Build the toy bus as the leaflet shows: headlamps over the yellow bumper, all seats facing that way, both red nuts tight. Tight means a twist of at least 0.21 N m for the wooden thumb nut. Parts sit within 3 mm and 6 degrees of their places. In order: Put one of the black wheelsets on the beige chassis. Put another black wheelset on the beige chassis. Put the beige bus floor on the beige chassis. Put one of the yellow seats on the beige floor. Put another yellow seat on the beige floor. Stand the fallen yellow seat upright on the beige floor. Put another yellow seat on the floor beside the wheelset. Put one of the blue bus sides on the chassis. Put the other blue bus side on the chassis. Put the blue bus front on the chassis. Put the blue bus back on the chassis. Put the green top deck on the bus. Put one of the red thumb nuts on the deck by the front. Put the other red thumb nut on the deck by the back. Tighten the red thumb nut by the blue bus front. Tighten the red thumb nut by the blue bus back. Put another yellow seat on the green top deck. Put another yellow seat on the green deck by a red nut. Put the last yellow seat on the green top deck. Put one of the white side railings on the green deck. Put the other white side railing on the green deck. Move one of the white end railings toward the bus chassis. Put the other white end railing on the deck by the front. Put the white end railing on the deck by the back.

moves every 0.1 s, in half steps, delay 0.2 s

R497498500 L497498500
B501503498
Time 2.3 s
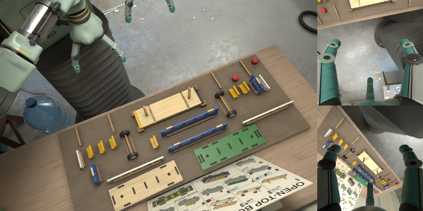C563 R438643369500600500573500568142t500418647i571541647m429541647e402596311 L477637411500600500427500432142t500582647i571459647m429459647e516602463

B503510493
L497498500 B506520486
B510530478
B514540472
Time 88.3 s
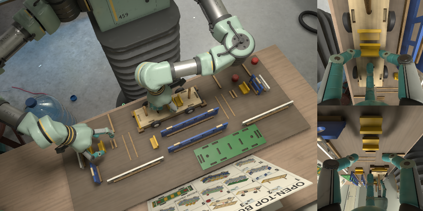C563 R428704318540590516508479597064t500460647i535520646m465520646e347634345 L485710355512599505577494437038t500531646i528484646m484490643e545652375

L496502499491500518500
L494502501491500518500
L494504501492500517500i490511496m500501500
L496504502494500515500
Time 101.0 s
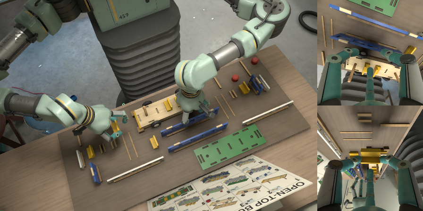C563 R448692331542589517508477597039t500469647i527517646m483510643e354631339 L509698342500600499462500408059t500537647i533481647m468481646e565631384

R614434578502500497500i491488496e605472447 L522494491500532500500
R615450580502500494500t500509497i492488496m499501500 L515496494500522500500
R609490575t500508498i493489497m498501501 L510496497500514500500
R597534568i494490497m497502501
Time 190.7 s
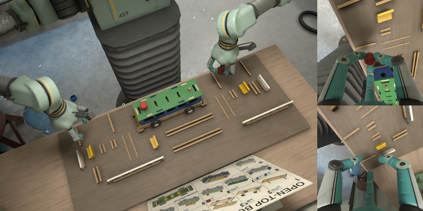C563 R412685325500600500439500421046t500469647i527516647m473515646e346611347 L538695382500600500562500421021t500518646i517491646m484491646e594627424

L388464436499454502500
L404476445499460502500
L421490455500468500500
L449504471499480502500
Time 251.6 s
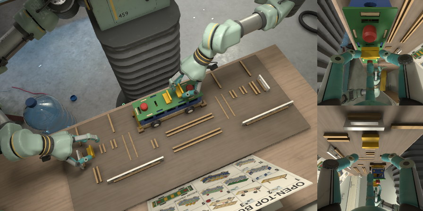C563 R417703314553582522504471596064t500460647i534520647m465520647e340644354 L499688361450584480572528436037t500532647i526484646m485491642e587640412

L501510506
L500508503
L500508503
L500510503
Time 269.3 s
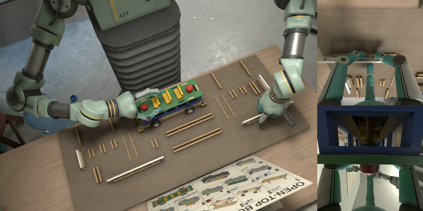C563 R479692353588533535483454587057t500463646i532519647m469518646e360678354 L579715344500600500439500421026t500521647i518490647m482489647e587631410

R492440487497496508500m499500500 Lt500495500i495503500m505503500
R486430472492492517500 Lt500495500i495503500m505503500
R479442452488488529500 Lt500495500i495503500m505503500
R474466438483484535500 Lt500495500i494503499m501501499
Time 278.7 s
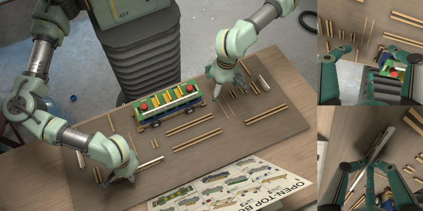C563 R453715295500600500462500592003t500486647i506504646m495504647e390643325 L539691364500600503463503407095t500556647i548472647m452472647e586616409

R499480502 L639534552498480499500
R499472502 L637534554498480499500
R499462502 L637534554498480499500
R499454502 L636534553497482498500
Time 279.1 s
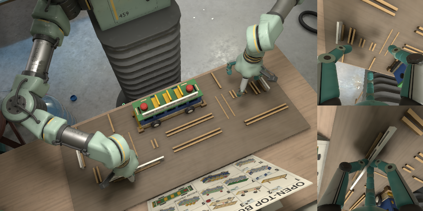C563 R453714295500600500462500592001t500487647i506504646m495504646e390643325 L561697372499600502472502404095t500556647i548472647m452472647e595620428

R498448503 L627532548497484498500
R498446503 L612528544497484498500
R499458502 L585520534498488499500
L559514525
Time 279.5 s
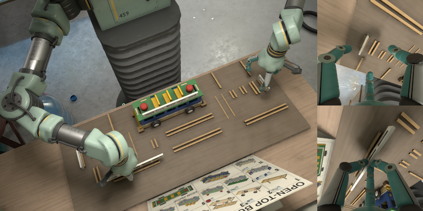C563 R454706295500600500462500592001t500487647i506503646m496504646e389638324 L584703380500600500483500402095t500556647i548472647m452472647e599624446

L532506514498496499500
R497496500 L515502506
hold
hold
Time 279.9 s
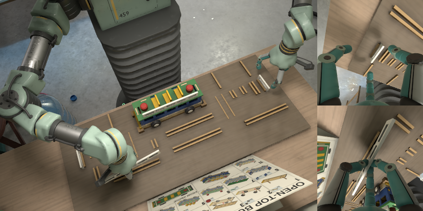C563 R454703295500600500462500592000t500489646i506503646m496502646e389636324 L592705383500600500486500401095t500556647i548472647m452472647e599625450

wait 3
R496498502 L494496501
R494498501 L493494500
hold
hold
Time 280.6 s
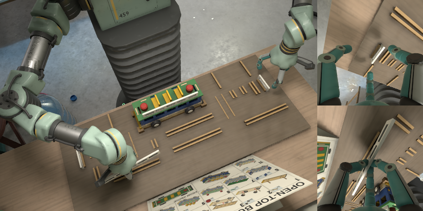C563 R454703295500600500462500592000t500489646i506503646m496503646e389636324 L592705383500600500487500401095t500556647i548472647m452472647e599626451

hold
hold
R498488503
R500476507
R506458525500502500500
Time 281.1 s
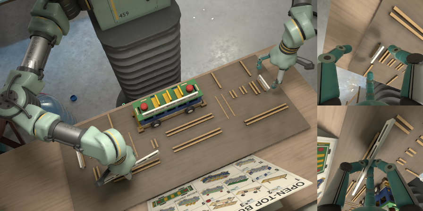C563 R453703295500600500462500592000t500489646i506503646m496503646e389636324 L592705383500600500487500401095t500556647i548472647m452472647e599625451

R518444549500502503500
R531438581502504504500
R541436609504504505500
R547438626504504505500 L499498502
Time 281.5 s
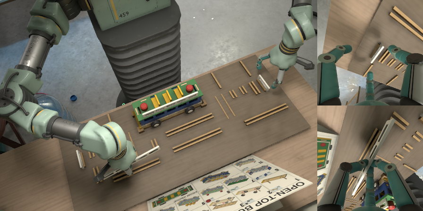C563 R455697299500600500463500593000t500489646i506503646m496503646e389633324 L592705383500600500486500401095t500556647i548472647m452472647e599625451

R551440634504504505500
R552444637504504505500
R552444637504504505500
R552444637504504505500
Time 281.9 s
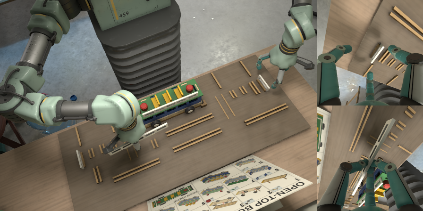C563 R462688318497600501465498593000t500489646i506503646m496503646e393629323 L592705383500600500487500401095t500556647i548472647m452472647e599625451

R552446637505504506500
R552452640505504506500
R553462638505506506500
R548490632
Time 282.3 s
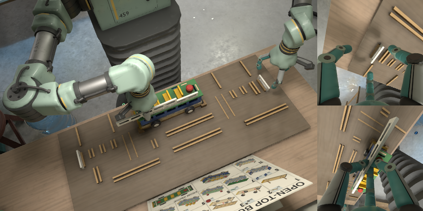C563 R472679342493600503467495594000t500489646i506502646m496503646e408625322 L592705383500600500487500401095t500556647i548472647m452472647e599626451

R542522617505504504500
R529552585
R517566553503502502500
R506560525
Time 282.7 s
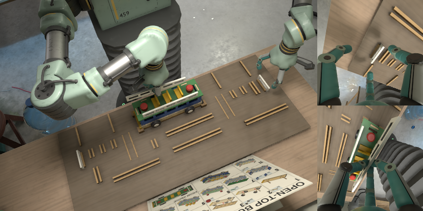C563 R479679359491599505469492595000t500489646i506502646m496503646e421626323 L592705383500600500487500401095t500556647i548472647m452472647e599625451

R502546511
R498526506
hold
hold
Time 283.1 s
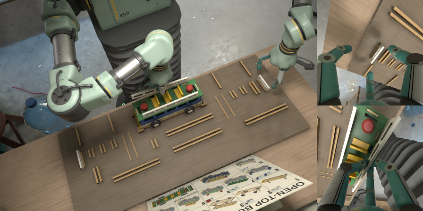C563 R481688363490599506470491595000t500489646i506502646m496503646e426634324 L592705383500600500487500401095t500556647i548472647m452472647e599625451

hold
R497498500
hold
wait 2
R503504502499498494500
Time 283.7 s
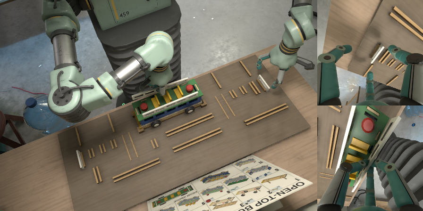C563 R481689364490599506470491595000t500489646i506502646m496503646e427635324 L592705383500600500487500401095t500556647i548472647m452472647e599625451

R509510504500494490500
R511516506500494487500
R511516506498494489500
R505514504
R502510504501498496500
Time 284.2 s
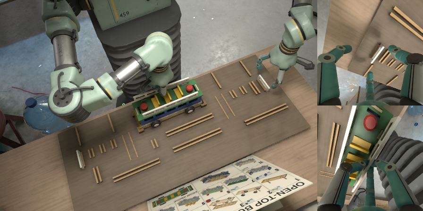C563 R482690364494600506468492594000t500489646i506502646m496503646e426637324 L592705383500600500487500401095t500556647i548472647m452472647e599625451

R499508502
R499508502
R497510500
R497510500
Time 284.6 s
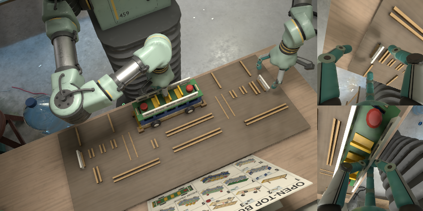C563 R483693364497600506466493594000t500489646i506502646m496503646e426639324 L592705383500600500487500401095t500556647i548472647m452472647e599625451

R497510500
hold
hold
hold
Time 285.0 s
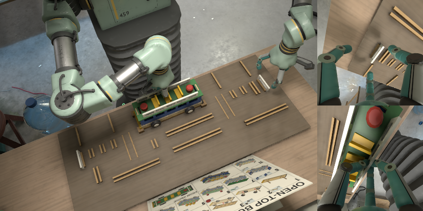C563 R483694364497600506466493594000t500490645i506503646m496503646e425640325 L592705383500600500487500401095t500556647i548472647m452472647e599625451

hold
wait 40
Ri483491488m518489487 L497500500
Rt500506497i491496495m509495495 L497514500
Rt500499500i500500501m500500501 L497530500
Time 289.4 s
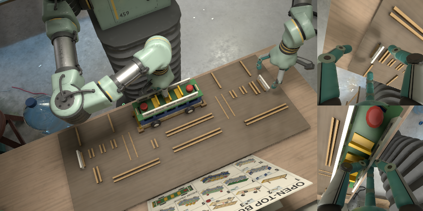C563 R483694364497600506466493594000t500490645i506503646m496503646e425640325 L592705383500600500487500401095t500556647i548472647m452472647e599625450

Rt500498500i501501500m499501500 L497546500
Rt500497500i502501499m498501499 L497552500
Rt500495500i503501499m497501499 L497546500
Rt500488501i509504500m489505500 L497536500
